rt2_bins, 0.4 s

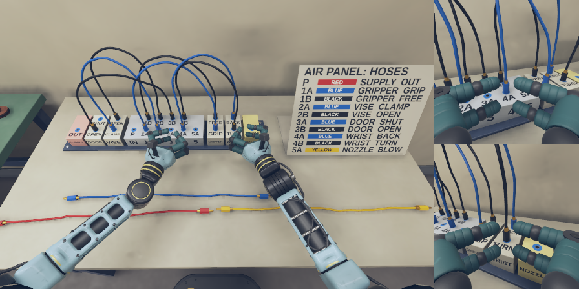R 570 -79 110, 92 39 -4, 39 -92 -4, 15, tips 19 -16 109, 19 16 109, -19 16 109, -19 -15 109. L 553 137 110, 96 -29 -4, -29 -96 -1, 15, tips 19 16 109, 19 -16 109, -19 -16 109, -19 16 109. Base. Head 0 54. Camera 125 0 643, 58 0 -81, 0 -100 0

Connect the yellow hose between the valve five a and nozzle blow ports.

0 127 127 128 128 128 128 220 128 128 128 128 128 128 128 128 128 128 128 128 128 128 128 128 128 128 221 128 128 128 128 128 128 128 128 128 128 128 128 128 128 128 128 128
